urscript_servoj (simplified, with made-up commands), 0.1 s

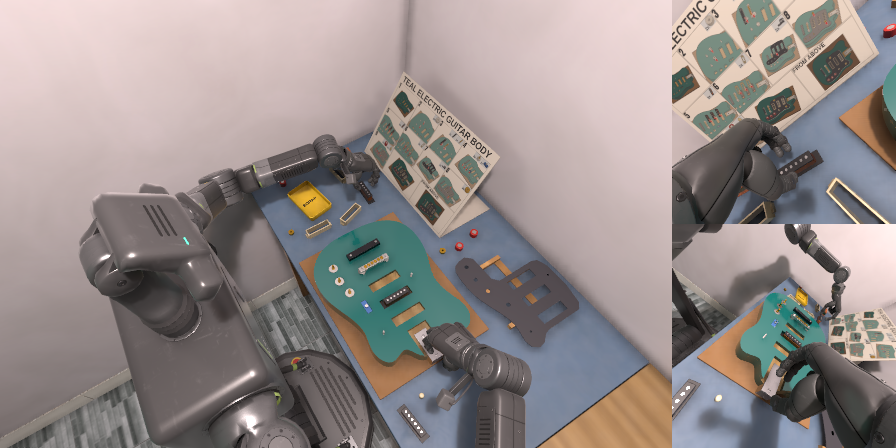R joints 56 59 -67 108 100 -64 -52, 379 -186 958, 1 0 -100, -1 100 0, 27, tips 15 26 125, 24 68 125, 6 68 126, -10 40 66, -21 39 60. L joints 28 45 -26 83 44 -57 11, 539 373 869, 0 0 -100, -100 6 0, 30, tips 15 -25 124, 24 -70 125, 7 -70 125, -10 -40 66, -21 -39 60. Torso joints 380. Base. Camera 126 -319 1890, 21 50 -84, 86 -51 -9
right: servoj([0.9841, 1.0276, -1.1674, 1.8854, 1.7489, -1.1121, -0.9085])
right: rq_move(183)
right: set_thumb([0.015, 0.026, 0.125])
right: set_index([0.024, 0.068, 0.125])
right: set_middle([0.006, 0.068, 0.126])
right: set_ring([-0.010, 0.040, 0.066])
right: set_little([-0.021, 0.039, 0.060])
left: servoj([0.4866, 0.7830, -0.4561, 1.4477, 0.7611, -1.0027, 0.1914])
left: rq_move(175)
left: set_thumb([0.015, -0.025, 0.124])
left: set_index([0.024, -0.070, 0.125])
left: set_middle([0.007, -0.070, 0.125])
left: set_ring([-0.010, -0.040, 0.066])
left: set_little([-0.021, -0.039, 0.060])
set_torso([0.380])
set_base([0.000, 0.000, 0.0000])

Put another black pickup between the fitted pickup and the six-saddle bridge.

right: rq_move(184)
right: set_thumb([0.015, 0.025, 0.125])
left: servoj([0.4716, 0.7667, -0.4612, 1.4251, 0.7365, -0.9683, 0.1957])
left: rq_move(176)
left: set_middle([0.006, -0.069, 0.125])
